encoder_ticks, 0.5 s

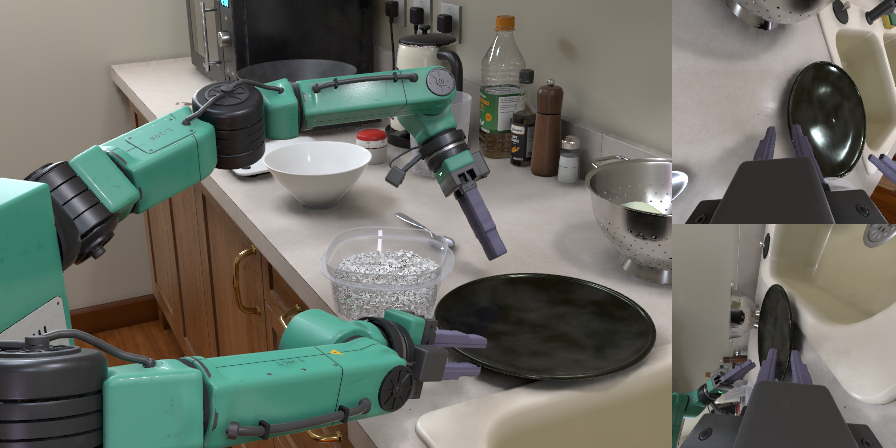R joints 95 -9 -113 59 -74 6 -93, 496 319 965, 40 82 -40, -11 -39 -91, 20. L joints -47 106 38 42 139 -75 -7, 458 605 965, 55 -27 -79, 40 -75 53, 24. Torso joints 703. Camera 681 -490 1459, -36 85 -38, 93 38 -3
3132,1940,761,2716,1208,2117,994,20,1514,3252,2481,2528,3629,1195,1966,24,703

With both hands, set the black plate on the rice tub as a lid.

2941,1840,910,2502,1253,2182,706,20,1508,3243,2458,2628,3627,1285,2012,24,703
